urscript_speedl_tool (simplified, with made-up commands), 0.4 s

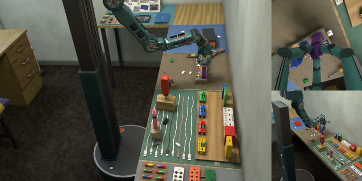R 340 1015 1533, 3 100 5, -95 4 -31, 24, tips 0 -21 152, 15 9 150, -19 11 152. Base. Camera 1148, -6 61 79, 99 10 0

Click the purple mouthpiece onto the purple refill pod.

speedl(in_tool([-0.002, 0.003, 0.010, 0.00, 0.00, 0.00]), a=5)
rq_move(243)
set_thumb([0.000, 0.033, -0.023])
set_index([-0.039, -0.025, -0.031])
set_middle([0.040, -0.025, -0.035])
set_base([0.000, 0.000, 0.000])
